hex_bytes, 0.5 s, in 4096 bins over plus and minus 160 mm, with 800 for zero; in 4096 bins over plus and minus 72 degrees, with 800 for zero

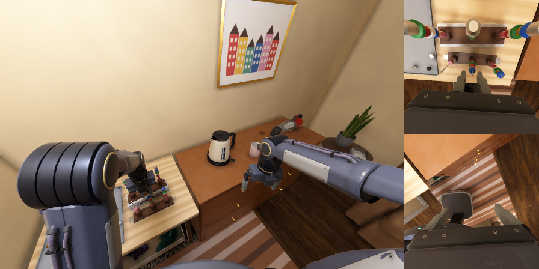R 232 505 317, 0 100 0, 100 0 5, 110. L -263 608 349, 0 100 0, 89 0 45, 25. Base. Camera 1568, 0 60 80, 100 0 0

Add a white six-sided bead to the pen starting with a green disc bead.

8007FC7FF8008008000008E137F6627FA8087C0C4B800800800
